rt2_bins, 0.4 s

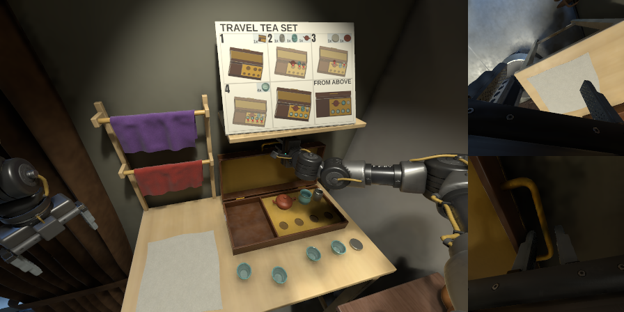R 706 -364 297, 99 -2 -16, 16 -1 99, 27. L 448 318 262, 0 0 -100, 75 -66 0, 110. Base. Head -14 35. Camera 136 -22 682, 79 -20 -58, -25 -97 0

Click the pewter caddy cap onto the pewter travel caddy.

0 123 128 129 128 128 128 191 128 128 128 128 128 128 0 128 128 128 128 128
